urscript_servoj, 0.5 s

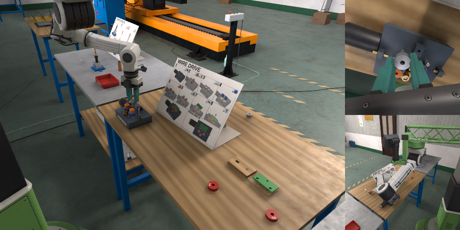R joints -71 72 120 126 -57 -78 109, 587 20 99, 0 0 -100, 15 -99 0, 28. Torso joints 596. Base. Camera -229 -779 695, 70 48 -52, 57 -82 0
servoj([-1.2403, 1.2499, 2.1018, 2.1904, -0.9894, -1.3655, 1.8948])
rq_move(178)
set_torso([0.596])
set_base([0.000, 0.000, 0.0000])

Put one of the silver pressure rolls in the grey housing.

servoj([-1.2404, 1.2435, 2.1116, 2.1795, -0.9800, -1.3567, 1.8985])
rq_move(254)
set_base([0.000, 0.000, -0.0001])
